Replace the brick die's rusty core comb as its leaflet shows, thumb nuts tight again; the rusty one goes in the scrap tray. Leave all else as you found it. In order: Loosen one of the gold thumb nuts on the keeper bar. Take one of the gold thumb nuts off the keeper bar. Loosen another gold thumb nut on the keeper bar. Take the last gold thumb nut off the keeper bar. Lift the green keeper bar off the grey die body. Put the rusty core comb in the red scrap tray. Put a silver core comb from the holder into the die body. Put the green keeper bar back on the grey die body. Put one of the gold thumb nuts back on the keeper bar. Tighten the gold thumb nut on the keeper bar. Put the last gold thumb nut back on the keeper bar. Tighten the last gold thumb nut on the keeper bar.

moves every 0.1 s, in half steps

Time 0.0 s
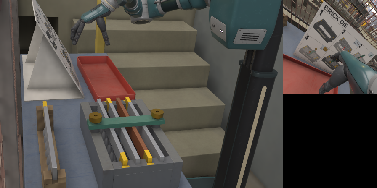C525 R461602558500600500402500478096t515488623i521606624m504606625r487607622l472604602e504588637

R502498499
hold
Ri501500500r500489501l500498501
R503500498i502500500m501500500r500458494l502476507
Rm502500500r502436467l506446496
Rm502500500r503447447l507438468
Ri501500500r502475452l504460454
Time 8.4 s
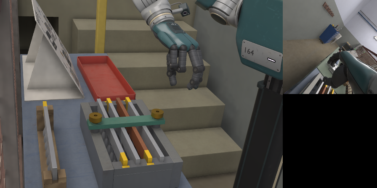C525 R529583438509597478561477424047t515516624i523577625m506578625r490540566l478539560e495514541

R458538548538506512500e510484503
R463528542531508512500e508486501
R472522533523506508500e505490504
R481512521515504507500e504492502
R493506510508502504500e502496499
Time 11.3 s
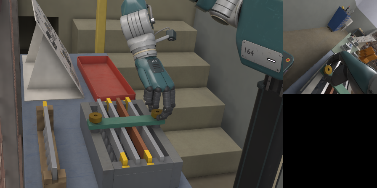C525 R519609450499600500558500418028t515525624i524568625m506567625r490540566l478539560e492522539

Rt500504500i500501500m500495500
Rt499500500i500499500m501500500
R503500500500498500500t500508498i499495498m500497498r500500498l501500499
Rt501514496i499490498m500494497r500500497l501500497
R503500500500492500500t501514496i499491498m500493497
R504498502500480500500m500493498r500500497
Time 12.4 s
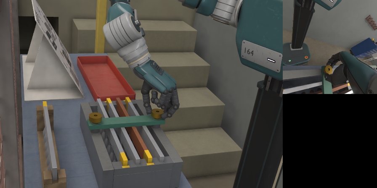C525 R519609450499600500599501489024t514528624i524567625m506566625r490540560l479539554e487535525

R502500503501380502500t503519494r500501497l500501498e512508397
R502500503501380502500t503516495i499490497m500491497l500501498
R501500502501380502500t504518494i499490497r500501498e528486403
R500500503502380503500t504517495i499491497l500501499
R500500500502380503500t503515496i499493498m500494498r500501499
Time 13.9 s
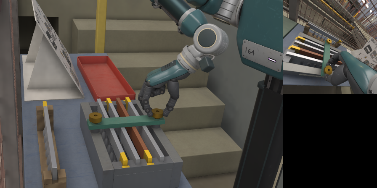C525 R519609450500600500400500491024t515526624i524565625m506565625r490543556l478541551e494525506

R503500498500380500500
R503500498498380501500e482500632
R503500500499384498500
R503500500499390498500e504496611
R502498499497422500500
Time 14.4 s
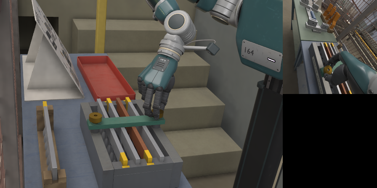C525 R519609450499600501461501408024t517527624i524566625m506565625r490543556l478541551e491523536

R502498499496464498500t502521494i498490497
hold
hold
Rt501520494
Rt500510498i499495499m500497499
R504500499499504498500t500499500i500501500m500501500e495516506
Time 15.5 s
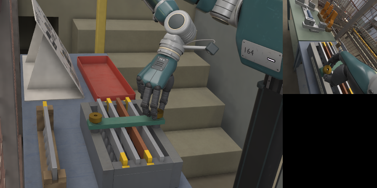C525 R518609450500600500447500415029t517524624i524569626m506567625r490543556l478541551e490527533

R507500500500618500500i499503500r500498506l501498505e509500370
R507500500501620502500t498499500r500499505l500499504e524490366
R506500501501620502500r500499503l501499506e528496383
R506500501500622500500r501498503
R506500501502622499500r500498504l501499504e514540428
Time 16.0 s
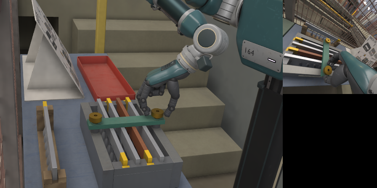C525 R519609450500600499402500518036t515521624i523573626m506572625r490540562l478539557e494528502

R506500501502622499500r500499503l500500502
R506500498502620499500r500500502
R506500498502620499500r500501501l500500501
R504500499500620497500r500501501
R503500498499620498500r500501501e491520511
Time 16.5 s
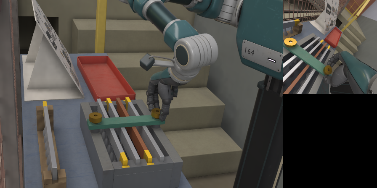C525 R519609450500600500473500596036t515521624i523572626m506572625r490540565l478539560e495538494

R502500499500620500500
R502498499500620500500
R500498497499620498500
R500500497499620498500
R500500500497620500500e477502584
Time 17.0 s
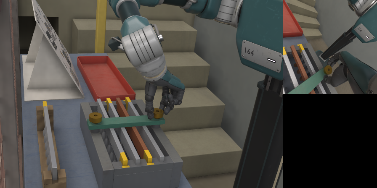C525 R519609449499600501575500567036t515521624i523572626m506572625r490540566l478539560e490542506

R500500500497620500500
R500498500497620500500
R500498500497620500500
R500498500497620500500
R503500500497610500500e507470591
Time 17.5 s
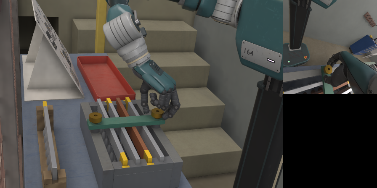C525 R518609449499600501593501462036t515521624i523572626m506572625r490540566l478539560e487540533

R504498502497600500500
R506498501497582500500
R506498501497546500500
R504498499
hold
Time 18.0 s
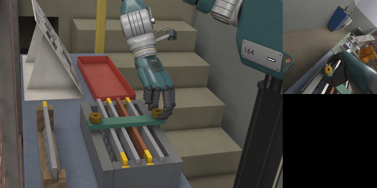C525 R519609450500600500557500418036t515521624i523572626m506572625r490540566l478539560e489531543

hold
hold
hold
R503500500
R501500502
hold
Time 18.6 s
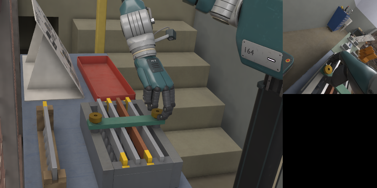C525 R519609450500600500557500418036t515521624i523572626m506572625r490540566l478539560e489531543

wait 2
Rt500504500i500495500m500497501
Rt500505500i500494500m500496501
Rt500505500i500494500m500496500
Rt500505500i500499499m500494499
R503500500t500504500m500499499
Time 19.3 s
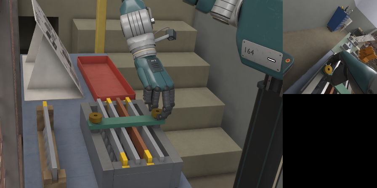C525 R519609450500600500557500418028t515526624i524569626m506568626r490540566l478539560e489531543

R503500500501498502500t500499500i500497499
R504500502501492502500t500507498i499492499m500496499r500500499l500500499
R504500502500480500500t501515496i499488498m500491497r500500497l501500497
R504500502500450500500t502521493i498486496m499489496
R502500503501418502500r500500497
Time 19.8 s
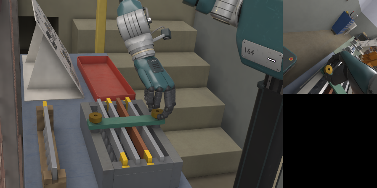C525 R519609450499600500571500430024t515529624i524568626m506567625r490540563l479539557e488535541

R502500503501396502500t502519494m500489496r500500497l501501497
R504500502500386500500
R502500503502380499500i499487497r500500497
R502500503503378500500r500500497l500500498e508508392
R502500503501378502500
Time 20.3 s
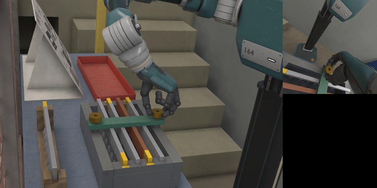C525 R519609450500600499597500526024t513528624i524566625m506567625r490540560l479540554e487542518

R502500503501380502500t504520494r500501497l500500498
R502500503502380503500
R501500502502378503500e534460418
R501500502502378503500i498491498m500491497r499501499l500501499e541430431
R500500503502380503500
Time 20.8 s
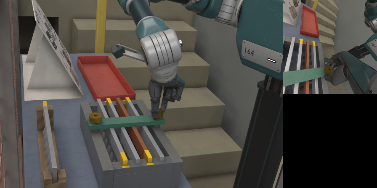C525 R519609450500600499519501598024t514527624i524565625m506565625r490541557l479540552e494534497

R498500501502380503500
R498500501500378503500t503522493i499490497m500492497r500502499l500501499
R500500500500378503500
R500500500500380503500
R500500500500380503500
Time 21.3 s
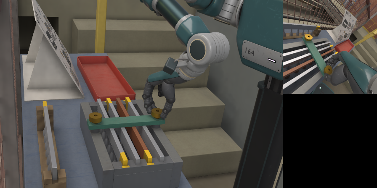C525 R519608450500600500427500569024t515527624i524565626m506565625r490543556l478542551e497528495

R500500500498378501500e487472557
R502500499500378500500
R502500499500380503500
R502500499498380501500e478488613
R503500500498378501500
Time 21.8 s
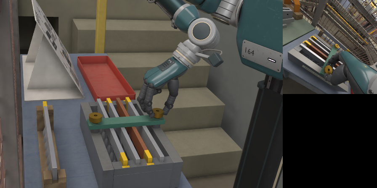C525 R519608450500600501411500455023t516527624i524565626m506565625r490543556l478542551e492523516

R503500500498382501500
R501500502500388500500e501500616
R501498502497408500500
R502498499497450500500t499521493
R502498499497484500500
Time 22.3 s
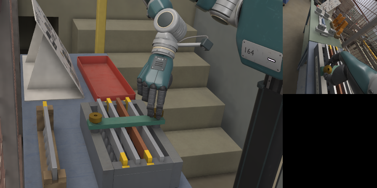C525 R519608450499600500475500403023t518528624i525567626m506565625r490543556l478542551e492522539

hold
hold
R503500500499502498500t498513497i498493498m500495498
R503500500499504498500t500502500i500499500m500499500e498510507
R502500499500512500500t500499500i500501500m500501500e492522506
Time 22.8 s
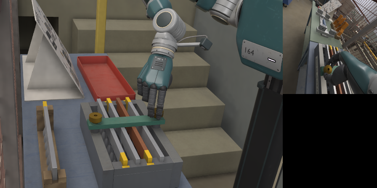C525 R519608450499600500475500403025t518527624i525567626m506566625r490543556l478542551e492523540

R500500500500524500500t500498500i500501500m500501500
R501500502500556500500t500498500i500502500m500502500
R504500502499590498500t500498500i500502500m500503500
R507500500499610498500t499496500i499505499m500505500r500498502l500499502e497500391
R507500500500618500500t498497500i499504499r500499504l500499503
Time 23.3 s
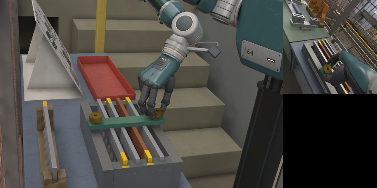C525 R518609451500600500424500435032t518524624i525571626m507569625r490543556l478542551e490527527

R508500497500620500500i499502500r500498507l501497504e520496369
R506500498500622500500t498499500l501498505e527496384
R506498501500622500500i500499500r500500504l500500503
R507498500502620499500r500500502l500500503e514536428
R507500500502620499500r500500502
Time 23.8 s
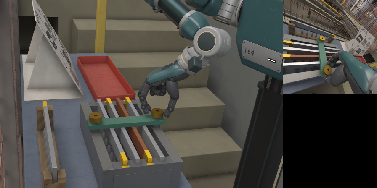C525 R519608450500600499408500539036t515521624i524573625m507572625r490541563l478540557e495529499

R506502498502622499500l501499502
R506500498502622499500r500500502
R503500498502620499500r500499501l500500501
R503500498499618498500r500499501e491520511
R502500499499618498500
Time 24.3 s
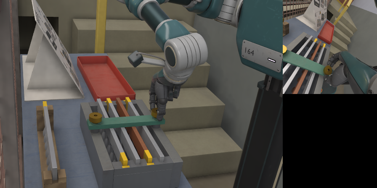C525 R519609450500600500495500600036t515521624i524573625m507572625r490540566l478539559e494538495

R502498499500620500500
R500498497500620500500
R500498497497620500500
R500500500497620500500e475506585
R500500500499620498500
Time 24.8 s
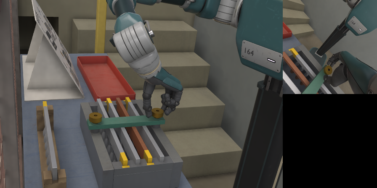C525 R519608449499600500582501558036t515521624i524573625m507572625r490540566l478539559e488541511

R500498500497620500500
R500498500498620501500e493486606
R500500500498618501500
R503500500497612500500
R504498502496602501500
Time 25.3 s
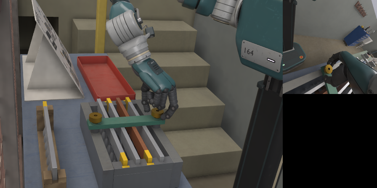C525 R518609450499600502588501453036t515521624i524573625m507572625r490540566l478539559e487537537

R506498501496582501500
R507496500496544501500
R504498499
hold
R503500500500500500500
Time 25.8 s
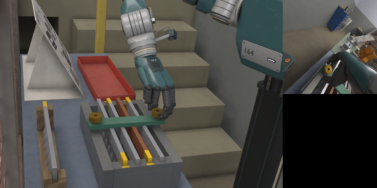C525 R519608450500600500557500418036t515521624i524573625m507572625r490540566l478539559e490530543

hold
hold
Rt500505500i500496500m500496500
Ri500495500m500495500
R503500500500498500500
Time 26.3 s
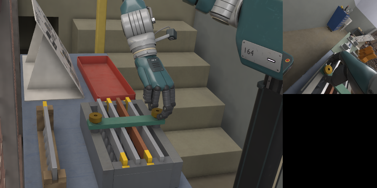C525 R519608450500600500556500417030t516525624i524570625m506569625r490540566l478539559e490530543

Rt499504500i499500500m499500500
Rt499504500m500501500
R503500500501498502500t499500500i500499500m500499500
R503500500501492502500t501506498i500494499m500494498r500500499
R504500499500480500500t502514496i499490498m500490497r500500497l501501498
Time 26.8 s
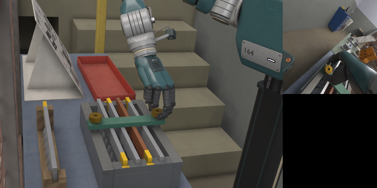C525 R519608450499600500559500419027t515527624i524570626m506569626r490540566l478539559e489531543

R504500502500448500500t502521493i498488497m500489496
R502500503501416502500r500500497l501501497
R504500502501394502500i499489497m500489496r500500497e487534425
R504500502503384500500l500500498
R502500503503380500500r500500497l500500498
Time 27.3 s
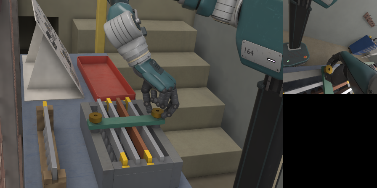C525 R519608450499600500599501483024t515529624i524568625m506568625r490540561l479540556e487539528

R504500505501378502500r500500497l500500498
R504500505501378502500
R502500503501378502500i498492498m500490497r500501497l500501498e522494405
R501500502502380503500
R501500502502380503500e532466422
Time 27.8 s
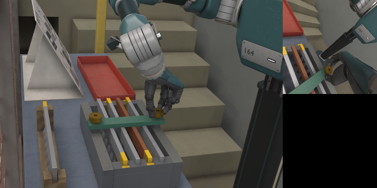C525 R519608450501600499567501575024t514527624i524566625m506566625r490541558l479541553e491540504

R501500502502378503500m500492497r499501499l500501498e539438434
R500500503501378504500
R500500503501380504500
R498500501500380503500r500502499
R498500501500378503500
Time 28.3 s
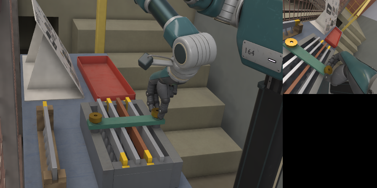C525 R519608449501600500452500588024t516527624i523566625m506565625r490542556l478542551e497530493

R500500500500378503500
R500500500500380503500e494470536
R500500500500380503500
R500500500498378501500
R500500500498378501500e478482598
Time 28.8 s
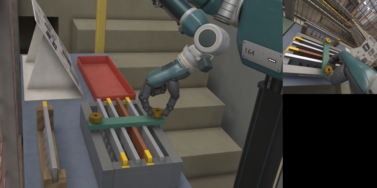C525 R519608450500600501400500496024t516527624i523566625m506565625r490543556l478542551e495524505

R501500502498378501500
R503500500498378501500t499521494m500493498e481498630
R501500502498382501500
R501498502498388501500
R500498500497412500500e509492580
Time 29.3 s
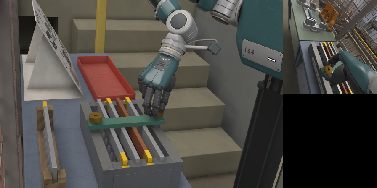C525 R519608450499600502457501410024t517528624i523567625m506566625r490543556l478542551e491522535

R500498500496454498500
hold
Rt497520494i499490498m500492497
hold
Rt498511497i499494499m500495499
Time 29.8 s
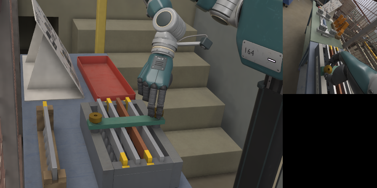C525 R519608450500600500476500403024t516528624i524568626m506566625r490543556l478542551e492521540

R502500499498502501500t500501500i499500500m500499500e496510505
R500500500498506501500t501499500i499501500m500501500e493520508
R500500500499514498500t500499500i500502500m500502500e492524506
R500500500499536498500t500499500i500502500m500502500
R503500500500572500500t500498500i500502500m500503500
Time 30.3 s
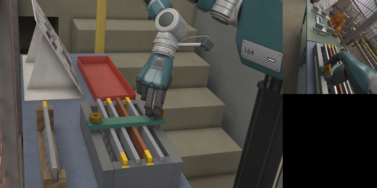C525 R518608450500600500463500407029t517526624i524570626m506568626r490543556l478542551e491525539

R506500501500600500500t500496500i500503500m500503500e494502408
R507498500500614500500m500503500
R509498499500618500500i500500499
R507500500500620500500t499499500r500499502l500499501e525496375
R506500501500620500500r500498506l501498505
